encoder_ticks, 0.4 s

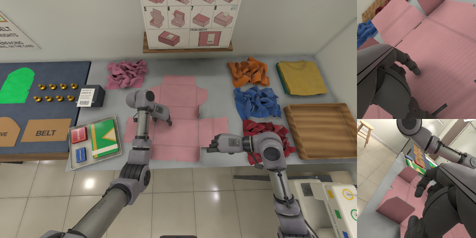R joints -12 27 130 82 -85 -58, 321 -158 915, 3 37 -93, 6 92 38, 19, tips 16 23 108, 23 70 109, 5 44 73, -11 40 66, -27 38 59. L joints 25 -11 78 28 -105 -88, 495 87 817, 0 0 -100, 18 98 -1, 50, tips 15 1 125, 24 -86 125, 5 -43 73, -11 -41 65, -27 -38 59. Torso joints 483. Base. Head 0 69. Camera 217 1 1571, 36 0 -93, 0 -100 0
1916,2359,3529,2980,1086,1391,19,16,23,108,23,70,109,5,44,73,-11,40,66,-27,38,59,2327,1922,2930,2368,858,1042,50,15,1,125,24,-86,125,5,-43,73,-11,-41,65,-27,-38,59,483,0,0,2048,2048,2831

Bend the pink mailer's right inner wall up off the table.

1915,2205,3561,2817,959,1406,21,15,21,108,23,71,110,5,44,75,-11,39,66,-27,37,60,2310,1911,2923,2334,881,1029,55,15,1,125,25,-94,126,5,-43,73,-11,-41,65,-27,-38,58,482,0,0,2048,2047,2830
